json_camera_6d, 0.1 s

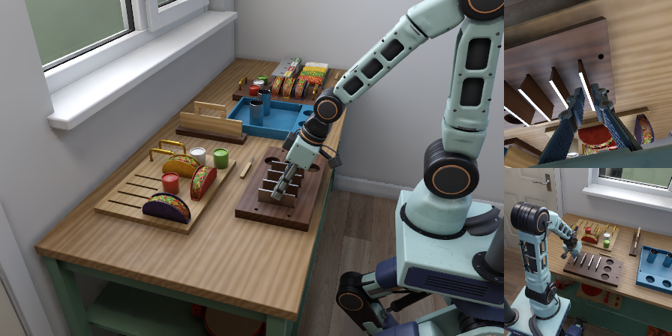R 73 58 1075, -37 72 59, -29 52 -81, 17. Base. Camera 707, 2 -84 -54
{"arm": {"position": [0.073, 0.058, 1.075], "rotation": [0.882, 0.471, -0.014, -0.288, 0.516, -0.807], "gripper": 0.017}, "base": [0.000, 0.000, 0.000]}

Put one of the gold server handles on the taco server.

{"arm": {"position": [0.059, 0.029, 1.067], "rotation": [0.882, 0.471, -0.014, -0.288, 0.516, -0.807], "gripper": 0.017}, "base": [0.000, 0.000, 0.000]}
